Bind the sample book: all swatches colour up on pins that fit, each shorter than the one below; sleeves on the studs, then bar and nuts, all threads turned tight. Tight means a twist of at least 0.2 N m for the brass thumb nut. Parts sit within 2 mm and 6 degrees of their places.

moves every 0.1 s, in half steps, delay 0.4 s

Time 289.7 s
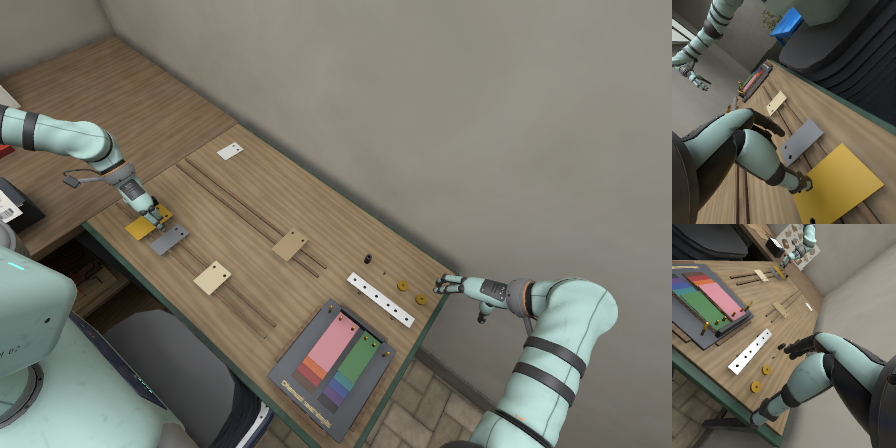C558 R580644295500600500421500561080t513490603i518589604m503590605e553612229 L405670350502600499421503561044t513499605i513422605m506463562e329591342

hold
hold
hold
hold
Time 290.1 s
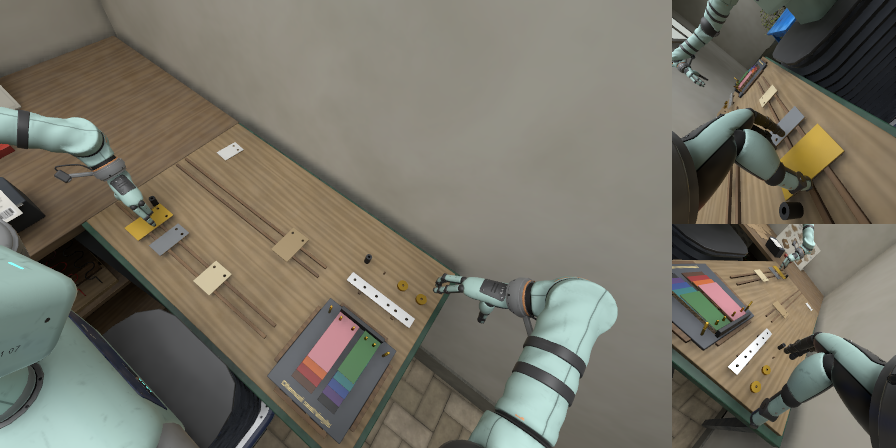C558 R580644295500600500421500561080t513490603i518589604m503590605e553612230 L398674354501600499421502561044t513499605i513422605m506463562e328591341

hold
hold
L501498497
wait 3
L499508498500502500500
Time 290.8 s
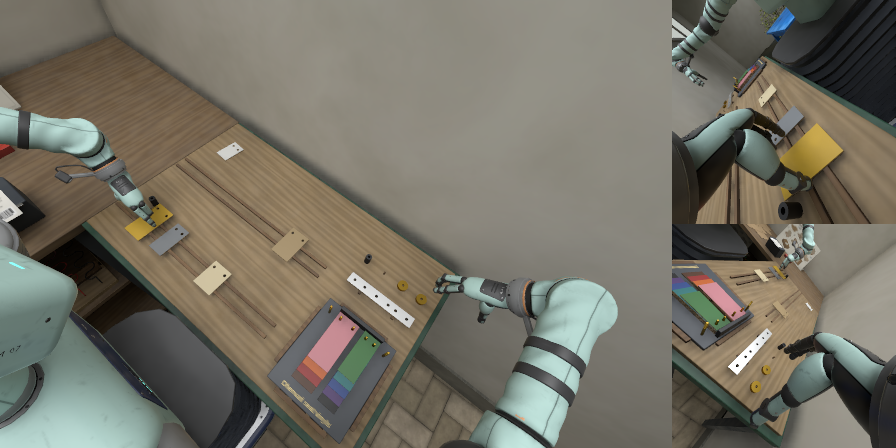C558 R580644295500600500421500561080t513490603i518589604m503590605e553612229 L398674354501600499421501561044t513499605i513422605m506463562e328591341

L499518498
L499520498
L499520498
L499518498
L499516498
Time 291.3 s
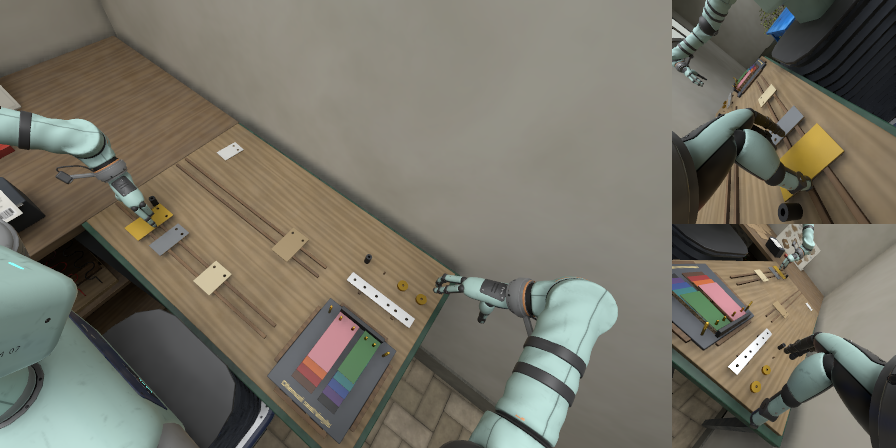C558 R580644295500600500421500561080t513490603i518589604m503590605e553612229 L399675354501600499421501561044t513499605i513422605m506463562e329591341

L499508498
hold
L499498498
Lt500499500i500502500
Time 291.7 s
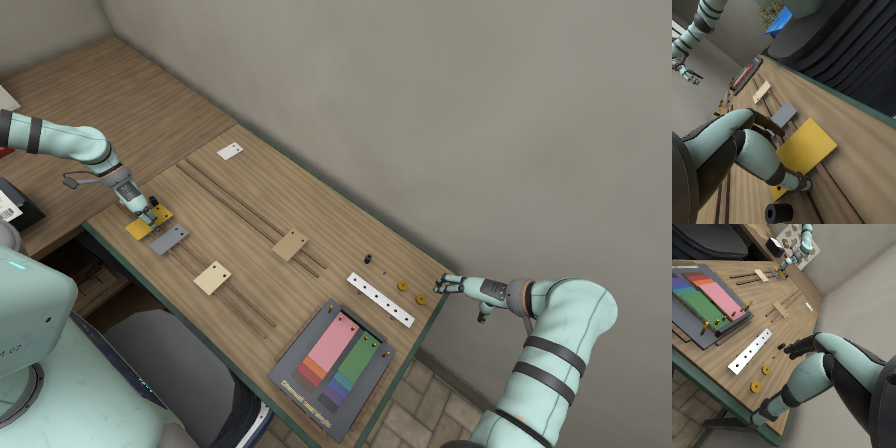C558 R580644295500600500421500561080t513490603i518589604m503590605e553612229 L399680354501600499421501562044t513499605i513422605m506463562e330593344

Lt500494500i500508500
Lt500490500i500511500
Lt500490500i500511500
Lt500498500i500499500
Lt500498500i500505500
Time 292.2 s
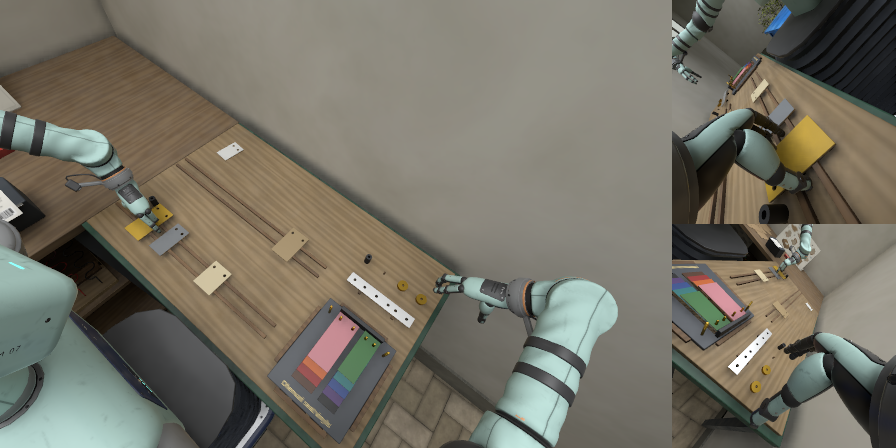C558 R580644295500600500421500561080t513490603i518589604m503590605e553612229 L399682354501600499421501561043t513499605i513423605m506463562e331593345

Lt501492500i501511499m500500497
L499496498t501487499i501516498
L499490498
L499482498t500484499i501515498m500500497
L499470498
L503456497m500500497
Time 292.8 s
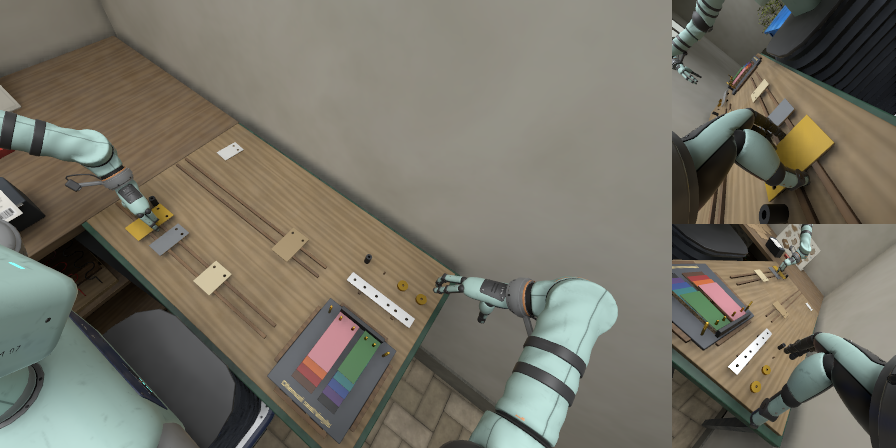C558 R580644295500600500421500561080t513490603i518589604m503590605e553612229 L399681354501600499421501561036t513495605i513430606m506463562e331593345

L520444485m500500497
L542440475
L564456461
L584478451499500498500t501484499m500500498
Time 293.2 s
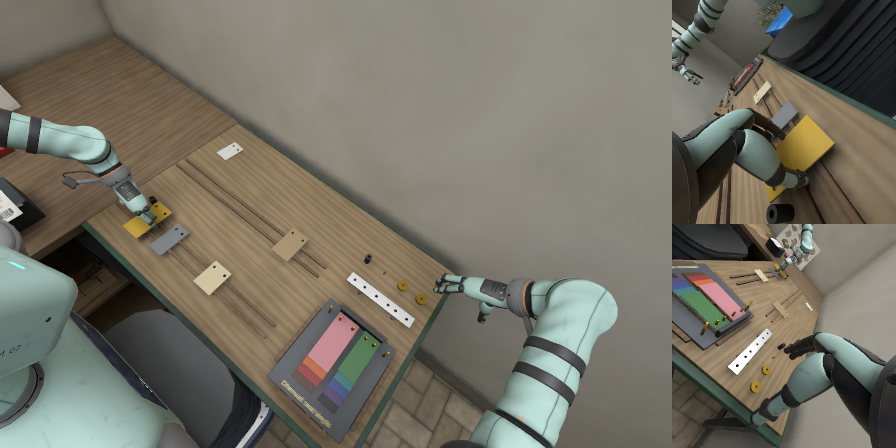C558 R580644295500600500421500561080t513490603i518589604m503590605e553612229 L399678354501600499421501561035t513495605i513431605m506463558e330592343

L590490446e556506557
L590492446
L590490444
L591492442
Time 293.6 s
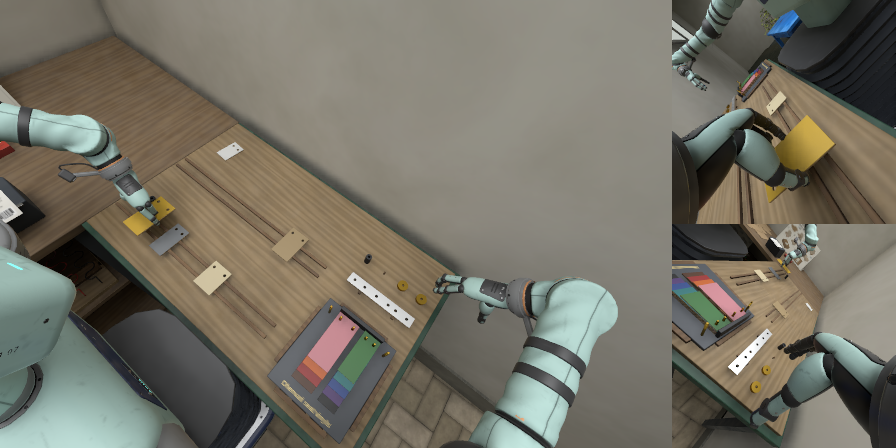C558 R580643295500600500421500561080t513490603i518589604m503590605e553612229 L408667349500600499421501561035t512495605i513431605m506463555e330591343

L592492444
L592492444e617494545
L592492444e624484534
L592492444
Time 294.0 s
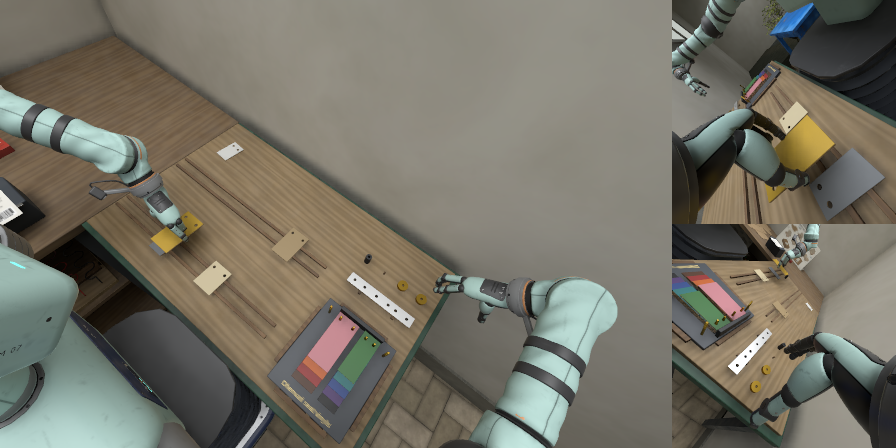C558 R580644295500600500421500561080t513490603i518589604m503590605e553612229 L428666337500600499421501562035t512495605i513431605m506463553e344592356

L590494444
L590494446
L590492446
L590492444
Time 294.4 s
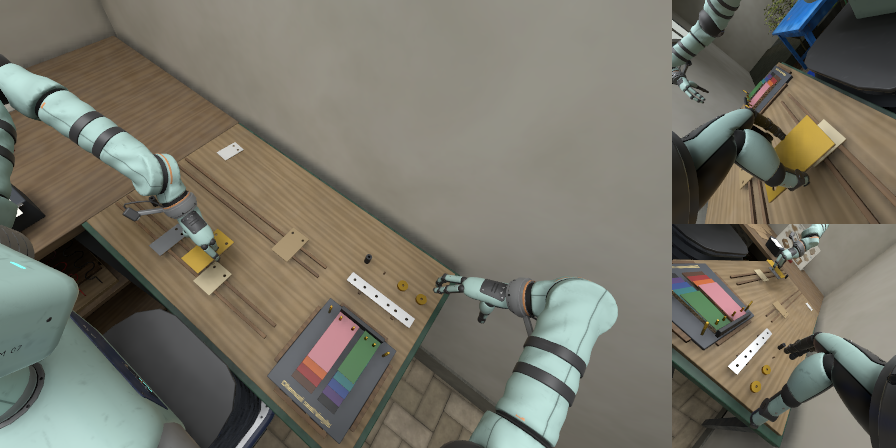C558 R580644295500600500421500561080t513490603i518589604m503590605e553612229 L448664325500600499421501562035t512495605i513431605m506463553e369590366

L590492444e607496472
L590494446e605498462
L590494446
L590492446
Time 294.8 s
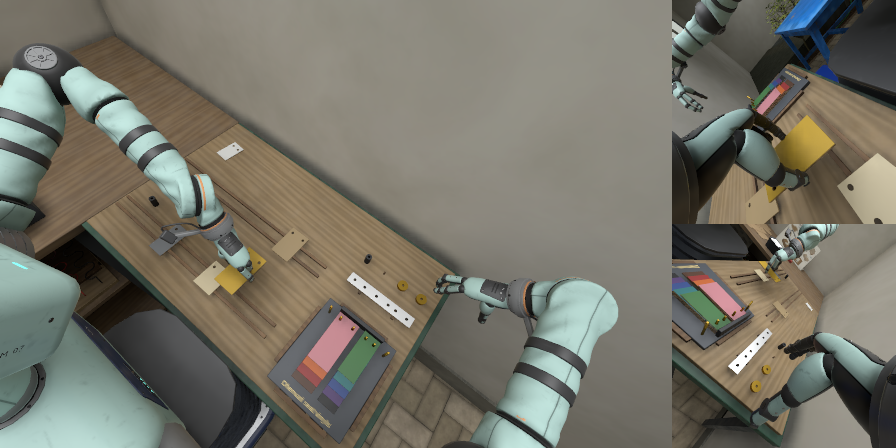C558 R580644295500600500421500561080t513490603i518589604m503590605e553612229 L469663314500600499421501562035t512495605i513431605m506463553e396588366

L590492446
L589492449
L589492449
L587494448
